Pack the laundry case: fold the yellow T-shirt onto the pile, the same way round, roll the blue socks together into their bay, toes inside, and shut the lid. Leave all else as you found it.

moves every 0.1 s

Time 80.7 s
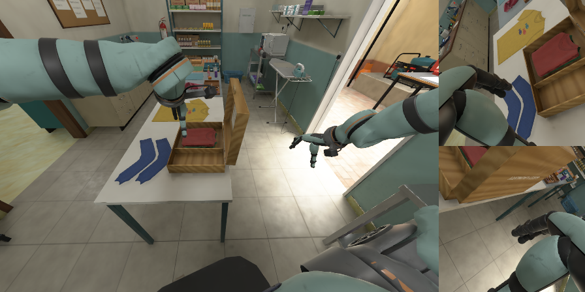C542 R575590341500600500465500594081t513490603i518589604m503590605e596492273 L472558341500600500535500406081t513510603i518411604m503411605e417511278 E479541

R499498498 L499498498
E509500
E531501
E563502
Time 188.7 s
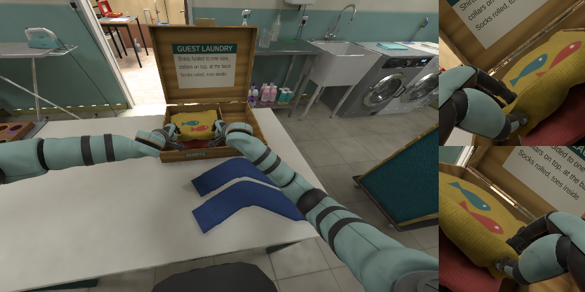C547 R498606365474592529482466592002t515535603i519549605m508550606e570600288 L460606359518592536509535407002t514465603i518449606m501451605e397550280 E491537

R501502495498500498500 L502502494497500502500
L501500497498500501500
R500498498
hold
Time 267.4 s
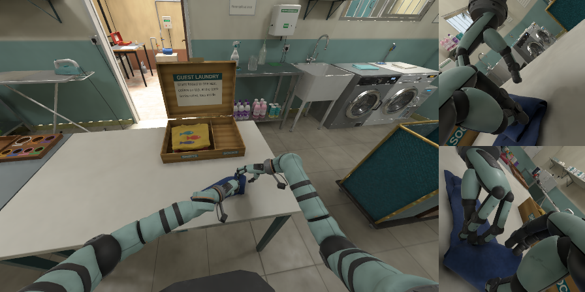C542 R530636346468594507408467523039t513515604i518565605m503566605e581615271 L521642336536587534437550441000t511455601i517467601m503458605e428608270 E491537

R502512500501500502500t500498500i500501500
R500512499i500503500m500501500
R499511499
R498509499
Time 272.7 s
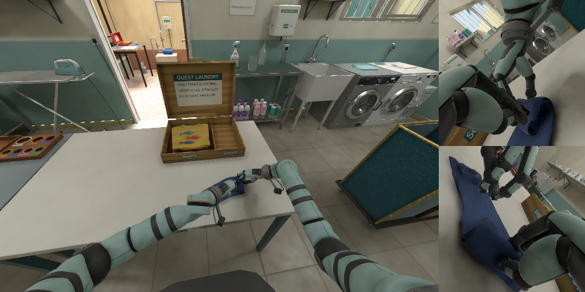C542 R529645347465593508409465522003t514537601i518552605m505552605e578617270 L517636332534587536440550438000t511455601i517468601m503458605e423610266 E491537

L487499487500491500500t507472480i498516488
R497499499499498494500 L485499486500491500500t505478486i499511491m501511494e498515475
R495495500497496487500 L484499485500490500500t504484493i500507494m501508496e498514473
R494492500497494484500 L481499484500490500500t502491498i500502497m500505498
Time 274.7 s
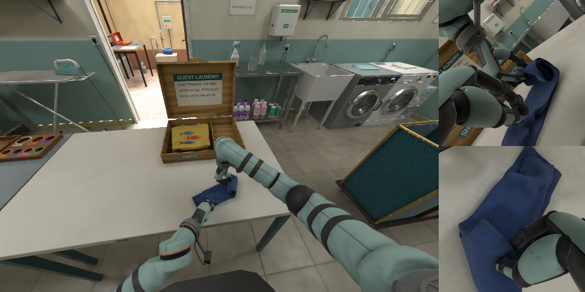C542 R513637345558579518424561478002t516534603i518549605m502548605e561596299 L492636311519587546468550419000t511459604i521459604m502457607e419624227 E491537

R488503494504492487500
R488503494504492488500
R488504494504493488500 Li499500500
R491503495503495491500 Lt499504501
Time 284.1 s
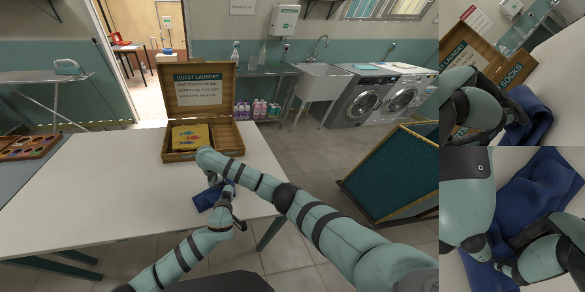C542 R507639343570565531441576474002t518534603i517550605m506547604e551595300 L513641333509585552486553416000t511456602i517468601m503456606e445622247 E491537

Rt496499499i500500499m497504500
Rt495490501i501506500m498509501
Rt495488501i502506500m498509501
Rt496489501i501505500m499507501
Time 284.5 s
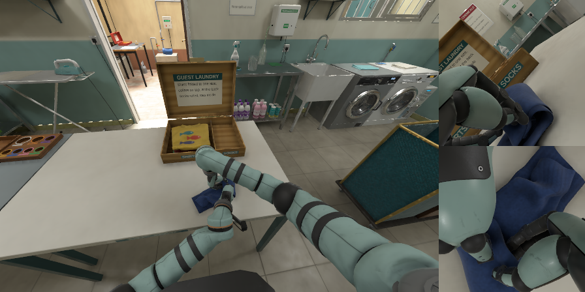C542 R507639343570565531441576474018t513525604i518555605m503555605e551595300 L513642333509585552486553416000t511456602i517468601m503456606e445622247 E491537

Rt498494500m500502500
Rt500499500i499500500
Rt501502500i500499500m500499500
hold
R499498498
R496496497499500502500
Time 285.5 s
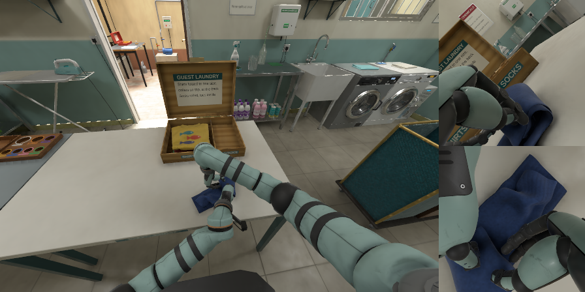C542 R503636341566570528436572472020t513523604i518556605m503556605e549594300 L513641333509585552486553416000t511456602i517468601m503456606e445622247 E491537

R494488497496501509500t500495500i500505500m500505500
R498488499495501511500t500489500i500510500m500511500
R502487501495501512500t500488500i500511500m500511500
R505487503495500513500t500492500
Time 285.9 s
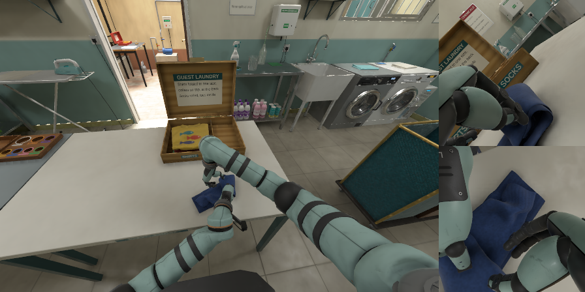C542 R501632341555581523426559469033t513517605i518562605m503563605e553594301 L513641333509585552486553416000t511456602i517468601m503456606e445622247 E491537

R506487504494500515500
R508487504493501515500
R509489503494501514500
R509492503494501514500
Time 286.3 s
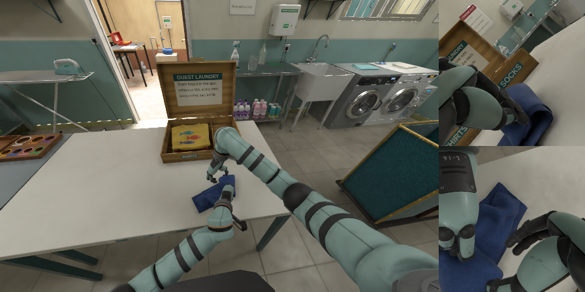C542 R503627343533594514413535464043t512511604i518567605m503568605e560595300 L513641333509585552486553416000t511456602i517468601m503456606e445622247 E491537

R510496503494501515500
R511498503494500515500e508508492
R512500502493500515500e507509492
R513501502493500515500
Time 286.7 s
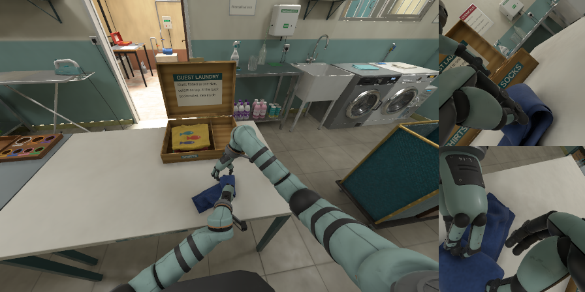C542 R508627344509599503408510462044t512511604i518568605m503568605e564599297 L513642333509585552486553416000t511456602i517468601m503456606e444622247 E491537

R515502502494500515500
R516504502494500515500
R517506502494500515500
R517506502494500514500
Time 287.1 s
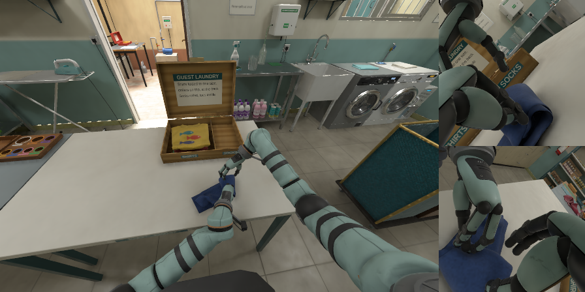C542 R514629345486599494409484463044t512511604i518568605m503568605e569601294 L513641333509585552486553416000t511456602i517468601m503456606e444622247 E491537

R514506502495500512500
R511506501497500509500
R507504500498500505500
R503500500499500502500
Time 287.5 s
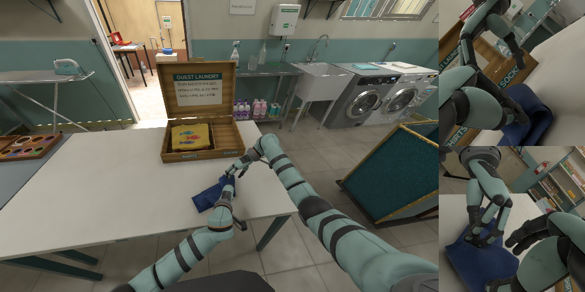C542 R519632346471595488412469464044t512511604i518568605m503568605e570602293 L513641333509585552486553416000t511456602i517468601m503456606e444622247 E491537

hold
hold
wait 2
R499499499
R498499499
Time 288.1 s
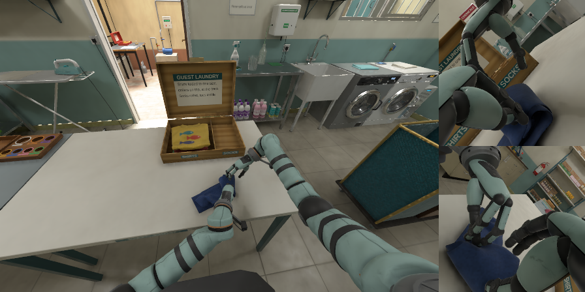C542 R519632346471595488412468464044t512511604i518568605m503568605e570602293 L513641333509585552486553416000t511456602i517468601m503456606e444622247 E491537

hold
hold
hold
R499501498t500501500i500499500m500499500
R499505498
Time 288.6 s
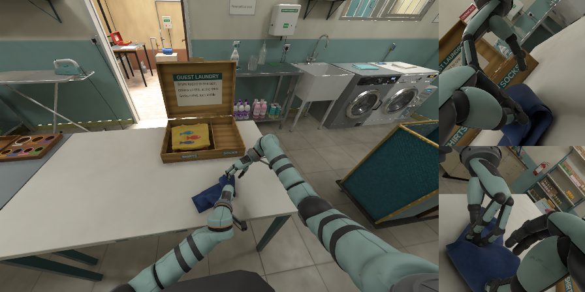C542 R519632346471595488412468464043t512511604i518567605m503567605e570602293 L513641333509585552486553416000t511456602i517468601m503456606e444622247 E491537

R499508498
R498511497
R497513497
R498513497
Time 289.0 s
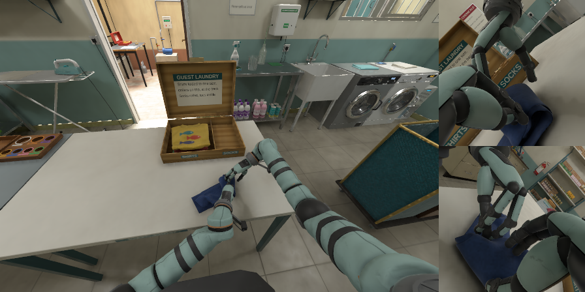C542 R518638345471595487412468464042t513512604i518567605m503567605e569603292 L513641333509585552486553416000t511456602i517468601m503456606e444622247 E491537

R498513497
R498512497
R499509497
R499506498
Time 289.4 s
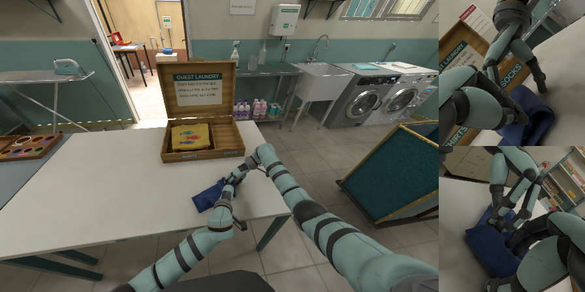C542 R518643344471595487412468464042t513512604i518567605m503567605e567604291 L513641333509585552486553416000t511456602i517468601m503456606e444622247 E491537

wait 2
Rt500503500i500497500m500497500
R500500499t500504500m500498500
Rt501518497i499488499m500494499
R499500499t503532490i499479495m500488497
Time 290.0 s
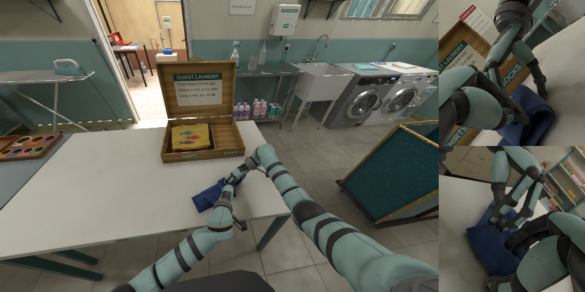C542 R517644344471595488412468464034t513518604i518564605m503565605e567604291 L513641333509585552486553416000t511456602i517468601m503456606e444622247 E491537

Rt505539482i499471490m501483495
Rt503526488i500478492
Rt501511496i500486496m500492499
R501501499t500504500i499490498m500495500
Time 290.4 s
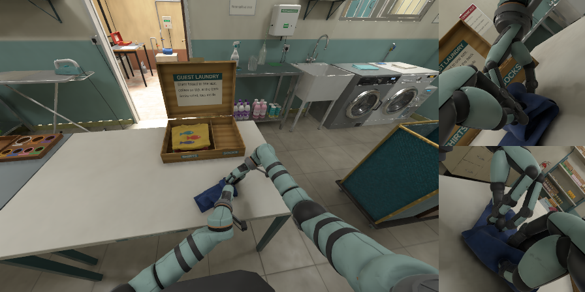C542 R517644345470595488412468464007t514535600i518555604m504556603e567604291 L513641333509585552486553416000t511456602i517468601m503456606e445622247 E491537

Rt500505499m500495500
Rt502519491i499480493m500489497
R500502498t504527485i499476490m500486495
Rt504529483i499474488m500486494
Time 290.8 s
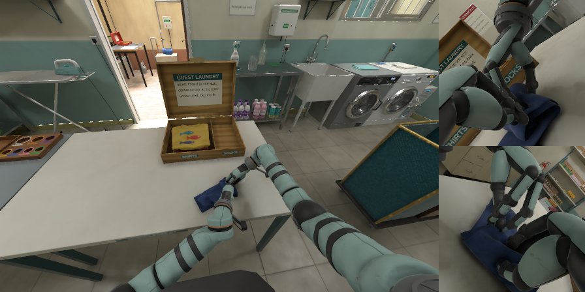C542 R517644345470595488412468464006t514534601i519553605m503554604e567604291 L513641333509585552486553416000t511456602i517468601m503456606e445622247 E491537

R501503499t504529482m501486494
Ri497474487m501485494
Rt504529481i498473487
hold
Rm500484494
Rt504530481i498472486
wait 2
Rm501484493
hold
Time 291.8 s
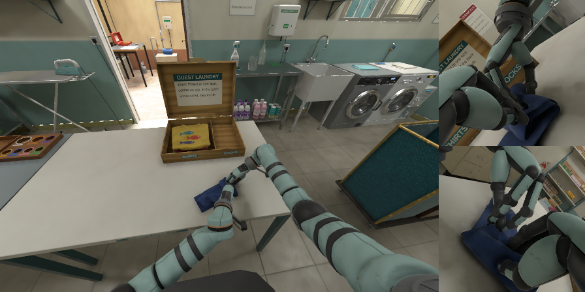C542 R517644345470595488413468464006t514535601i518553605m504554605e567604292 L513641333509585552486553416000t511456602i517468601m503456606e445622247 E491537

hold
hold
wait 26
L500496499
L500492498
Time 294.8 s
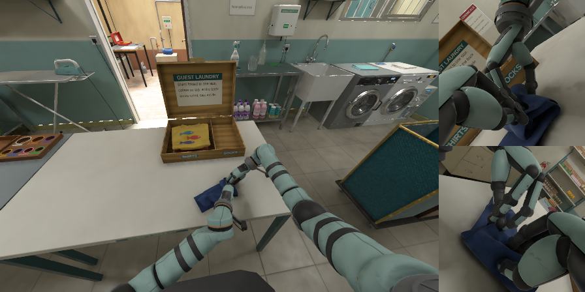C542 R517644345470595488412468464006t514535601i518553605m505553605e567604292 L513641333509585552486553416000t511456602i517468601m503457606e445622247 E491537

L499488496
L499486494
L499486492
L498488490t504486492i500504497m500509495
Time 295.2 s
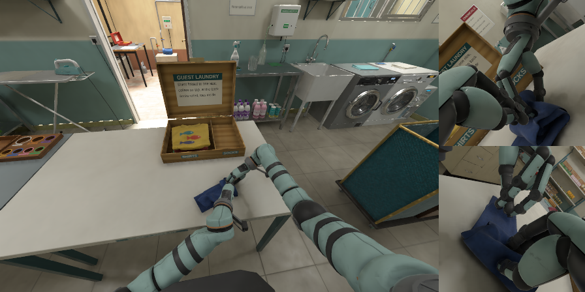C542 R517644345470595488412468464006t514535601i518553605m505553605e567604292 L512636331510585552486553416000t511456602i517468601m503457606e445622246 E491537

L497492489500499500500t503489495i500501498m500508496
R501503498500500498500 L497494487t503492498i501500499m501506497
R500499498501500496500 L496495484500499500500t503495500i502499500m502505498e496503490
R499495498503499493500 L494497482500498501500t501499501i501497501m502504498e495503487
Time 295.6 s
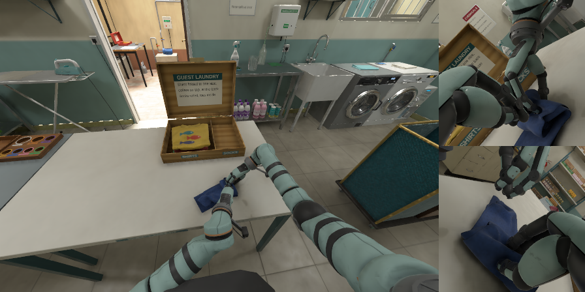C542 R517644345471595488412469464006t514535601i518553605m505553605e567605291 L511633326509585552486553416000t511456603i518466601m502457606e444624241 E491537

R498491497504499490500 L492497480500498500500t500507502i501493502m501501499e495504483
R497488497505499488500i498472486 L491497477501498500500t499508502m501501500e493505481
R494487496506499487500t505532480 L490498476t499507502i501495502
R492487495506499487500m498484493e497498502 L490498477500498500500
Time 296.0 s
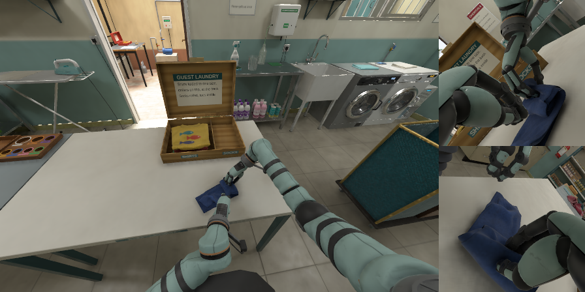C542 R516640344489599495409488461006t514534602i518552605m506552605e568604291 L507632315507585553489553416000t511458604i519461602m503456607e440626232 E491537

R491488495505499487500e495497503 L491499481m500502499
R490489494505498487500t504534479i498473486 L493499486
R490490494505498488500t505535478i498473486 L496499492i502497501
R489491494506499488500t505536477m503486493 Lt499506501m500501499
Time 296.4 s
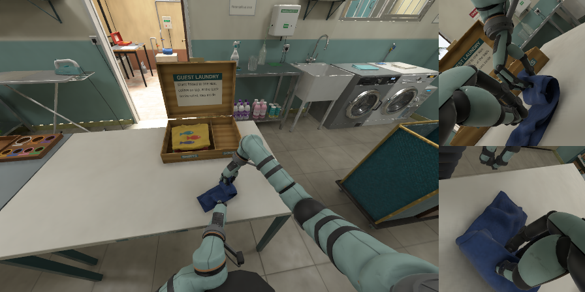C542 R513636342507600503409507459005t514532603i518551605m501549604e567603293 L504632309507585553490553416000t511458604i519461603m503456607e438627227 E491537

R488492493506499487500i499472486
R487493492506499488500i499472485 Lt498506502
R486495492506499488500 Lt499502501i501500501m500502500
R486497491505499488500t505538476i499472485m503486494 Lm500502499
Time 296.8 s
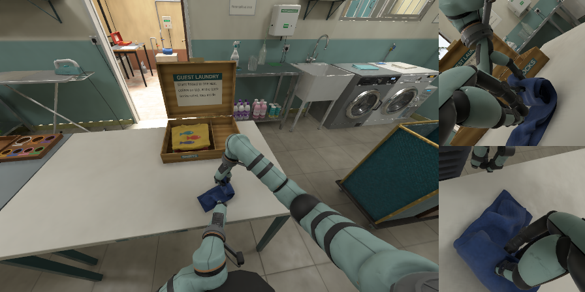C542 R508633339528595513414531460005t514531603i517549605m501548604e563601295 L504632309507585553490553416000t511460604i521459604m502456607e438627227 E491537

R486497491506499488500 Lt499505501i500498501m499500500
R487499492506499487500 Li500498500
R487501492506498488500t506540475e482497503
R486502491506498488500 Li500499500
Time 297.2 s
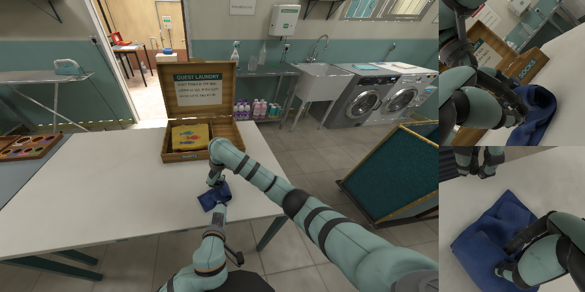C542 R503633337545586522423550461005t514530604i517548605m500546604e557599297 L504632309507585553490553416000t510462605i521458604m501456607e438627227 E491537

R487503492506499488500i499473484m504487493 L500499499m501501500
R488505492506499488500t505541474 Lt500488495i498508497m501505497
R488506492507499488500e483493504 Lt502476488i497515494m501509495
R490506493507499488500e485490506 Lt503472484i496517492m502510494
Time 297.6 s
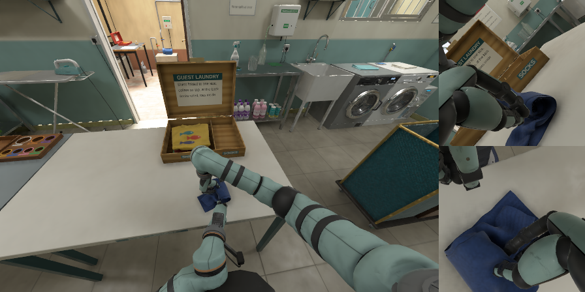C542 R498636334560574531435568466004t514530604i517548605m501545604e549596299 L504632309507585553490553416000t510458603i519462603m501458606e438627227 E491537

R492505494505499491500e487491505 Lt502484491i499510495m502507496
R495504496503499494500e490493503 Lt502491496i502505498m502507497
R498502498502500497500e495496502 Lt500495498i504502500m502506498
R500499499501500499500 Lt499498499i504499501m502504498
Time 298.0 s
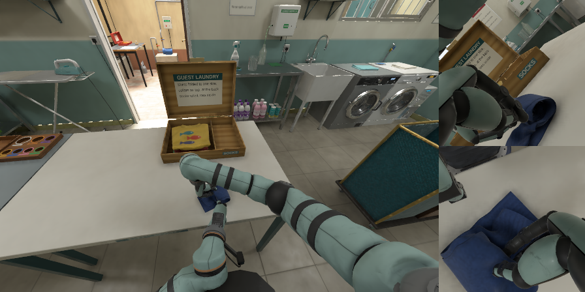C542 R495638333567565536443576470004t514529605i517547605m501545604e545593301 L504632309507585553490553416000t510455602i519465602m501457606e439627227 E491537

Lt497506502i502495503m501501500
Lt497508502i502494502m501500500
Lt497507502i501495502
Lt497506502
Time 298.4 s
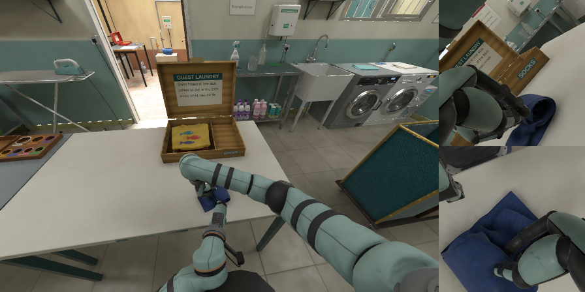C542 R495637333567565536443576470004t514529605i517547605m501545604e545593301 L504632309507585553490553416000t510459603i521461604m502457606e438627227 E491537

Lt498502501i499500500m500501500
hold
R500499499 Lt498502501
Lt498503501
Lt498504500
Lt498505500m501500500
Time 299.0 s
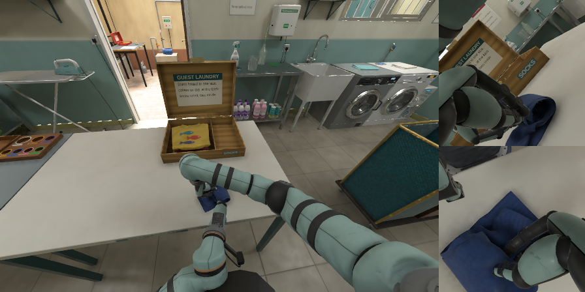C542 R495638333567565536443576470004t514529605i517547605m501545604e545593301 L504632309507585553490553416000t510460604i521459605m502457607e438627227 E491537

hold
Lt498503501i499501500
Lt498501500i499502499m500501499
hold
Lt498504501i499500500m499500500
Lt498501500i499501500
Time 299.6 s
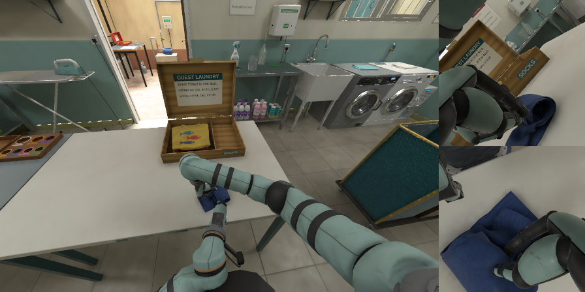C542 R495638333567565536443576470004t514529605i517547605m501545604e545593301 L504632309507585553490553416000t510461603i520459605m502457607e438627227 E491537

hold
Lt499502500
Lt499504501i500500499
hold
hold
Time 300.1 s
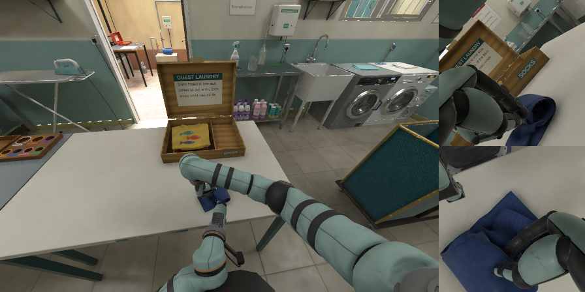C542 R495638333567565536443576470004t514529605i517547605m501545604e545593301 L504632309507585553490553416000t509462603i519460604m501457607e438627227 E491537

Lt499500500i500502500m501501499
Lt499499500
hold
Lt499503501i499500500m500501500
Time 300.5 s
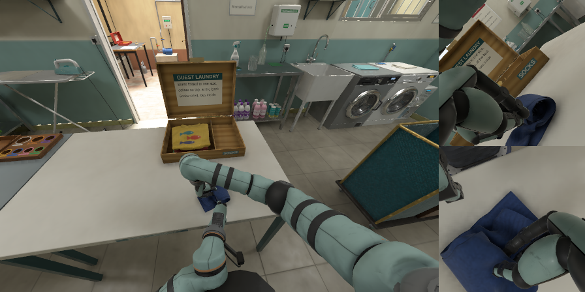C542 R495638333567565536443576470004t514529605i517547605m501545604e545593301 L504632309507585553490553416000t509462604i519461605m502456607e438627227 E491537

Lm500501500
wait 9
Lm501501499
hold
hold
hold
hold
hold
hold
Lm500502499
hold
hold
hold
hold
hold
hold
hold
hold
L501498504
L501498509501499500500
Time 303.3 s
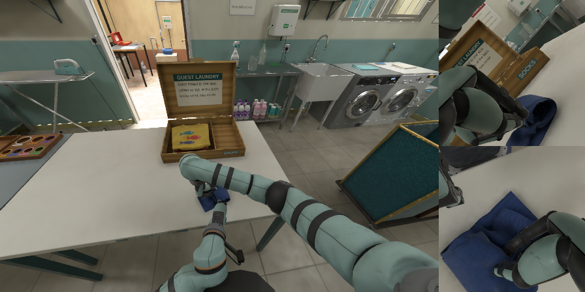C542 R495638333567565536443576470004t514529605i517547605m501545604e545593301 L504632311507585553490553416000t509463604i519461605m502457607e439626227 E491537

L502498514
L502498517502500500500
L502497518502500500500
L502497517502499500500m501502499
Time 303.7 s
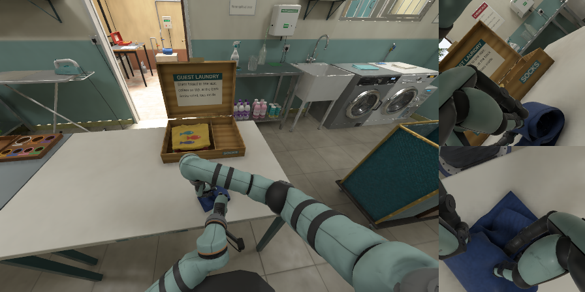C542 R495638333567565536443576470004t514529605i517547605m501545604e545593301 L505632318506584554491555417000t509463604i519461605m502457607e441626233 E491537

L501498515502499500500e500497515
L500499513502500500500
L499501512
L499504511501500499500
